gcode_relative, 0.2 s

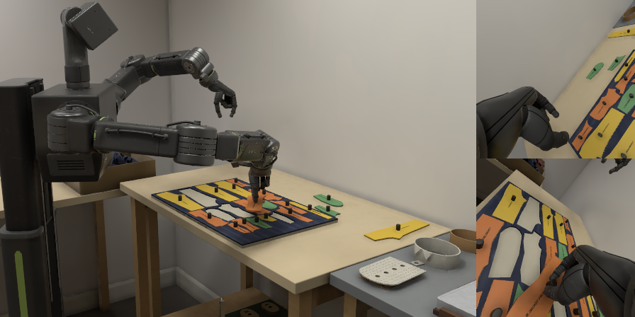R 532 34 920, 1 -1 -100, -2 100 -1, 3, tips 12 26 104, 13 48 105, 5 36 60, -8 34 54, -18 33 49. L 458 320 1121, 0 0 -100, -96 -30 0, 16, tips 12 -20 104, 12 -59 106, 6 -37 63, -8 -34 55, -18 -33 50. Base. Camera 404 -1548 1432, 5 97 -24, 100 -5 0

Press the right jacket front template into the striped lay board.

T1 G91 G1 X-18.7 Y21.3 Z-1.2 A0.2 B0.1 C15.1 S0.2
T2 G91 G1 X0.0 Y0.0 Z0.0 A0.0 B0.0 C0.0 S15.6
